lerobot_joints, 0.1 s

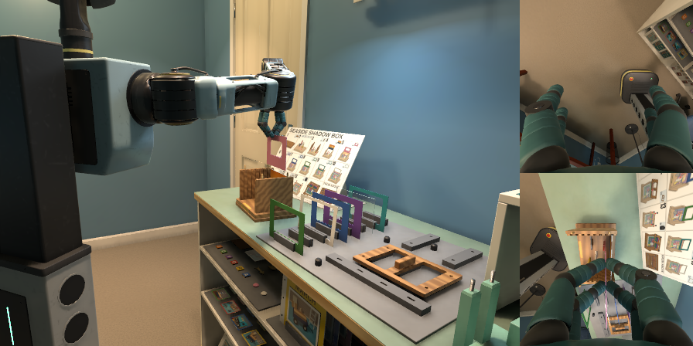R joints 95 37 -78 63 86 -106 73, 581 -282 1089, 0 -2 -100, 68 -74 1, 0, tips 19 -7 130, 19 5 131, -19 6 130, -19 -7 130. L joints -2 103 21 106 108 -104 111, 385 422 1132, 0 0 -100, 0 -100 0, 112, tips 19 66 131, 19 -66 131, -19 -66 131, -19 66 131. Torso joints 714. Base. Camera -534 -638 1203, 92 33 -21, 34 -94 2
{"right_j1.pos": 95.1, "right_j2.pos": 37.5, "right_j3.pos": -77.5, "right_j4.pos": 63.3, "right_j5.pos": 85.8, "right_j6.pos": -106.1, "right_j7.pos": 73.1, "right_grip.pos": 0, "right_thumb_x.pos": 18.6, "right_thumb_y.pos": -7.4, "right_thumb_z.pos": 130.3, "right_index_x.pos": 18.6, "right_index_y.pos": 5.4, "right_index_z.pos": 130.9, "right_middle_x.pos": -18.6, "right_middle_y.pos": 5.6, "right_middle_z.pos": 130.3, "right_ring_x.pos": -18.6, "right_ring_y.pos": -7.3, "right_ring_z.pos": 130.1, "left_j1.pos": -2.2, "left_j2.pos": 102.7, "left_j3.pos": 21.2, "left_j4.pos": 106.2, "left_j5.pos": 108.0, "left_j6.pos": -104.0, "left_j7.pos": 111.0, "left_grip.pos": 100, "left_thumb_x.pos": 18.6, "left_thumb_y.pos": 66.1, "left_thumb_z.pos": 131.1, "left_index_x.pos": 18.6, "left_index_y.pos": -66.1, "left_index_z.pos": 131.0, "left_middle_x.pos": -18.6, "left_middle_y.pos": -66.1, "left_middle_z.pos": 131.0, "left_ring_x.pos": -18.6, "left_ring_y.pos": 66.1, "left_ring_z.pos": 131.0, "t1.pos": 714.5, "forward.pos": 0.0, "left.pos": 0.0, "turn_left.pos": 0.0}

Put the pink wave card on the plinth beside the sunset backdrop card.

{"right_j1.pos": 94.9, "right_j2.pos": 36.6, "right_j3.pos": -77.8, "right_j4.pos": 62.2, "right_j5.pos": 85.4, "right_j6.pos": -105.9, "right_j7.pos": 72.7, "right_grip.pos": 0, "right_thumb_x.pos": 18.6, "right_thumb_y.pos": 0.2, "right_thumb_z.pos": 127.0, "right_index_x.pos": 18.6, "right_index_y.pos": -6.4, "right_index_z.pos": 125.5, "right_middle_x.pos": -18.6, "right_middle_y.pos": -5.5, "right_middle_z.pos": 125.2, "right_ring_x.pos": -18.6, "right_ring_y.pos": 3.6, "right_ring_z.pos": 124.3, "left_j1.pos": -2.3, "left_j2.pos": 102.7, "left_j3.pos": 21.2, "left_j4.pos": 106.2, "left_j5.pos": 108.0, "left_j6.pos": -104.0, "left_j7.pos": 111.0, "left_grip.pos": 100, "left_thumb_x.pos": 18.6, "left_thumb_y.pos": 66.1, "left_thumb_z.pos": 131.1, "left_index_x.pos": 18.6, "left_index_y.pos": -66.1, "left_index_z.pos": 131.0, "left_middle_x.pos": -18.6, "left_middle_y.pos": -66.1, "left_middle_z.pos": 131.0, "left_ring_x.pos": -18.6, "left_ring_y.pos": 66.1, "left_ring_z.pos": 131.0, "t1.pos": 714.5, "forward.pos": 0.1, "left.pos": 0.1, "turn_left.pos": 0.0}
